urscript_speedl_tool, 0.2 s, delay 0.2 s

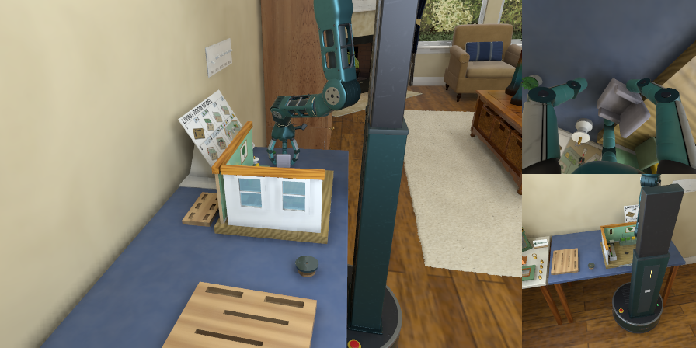R 64 592 1324, 0 100 0, -12 0 -99, 65, tips 0 -46 153, 34 19 153, -33 19 153. Base. Camera 631, -2 44 90, 100 5 0

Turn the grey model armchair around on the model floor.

speedl(in_tool([0.000, -0.001, -0.042, 0.00, 0.00, 0.00]), a=5)
rq_move(168)
set_thumb([0.000, 0.000, 0.000])
set_index([0.000, 0.000, 0.000])
set_middle([0.000, 0.000, 0.000])
set_base([0.000, 0.000, 0.00])
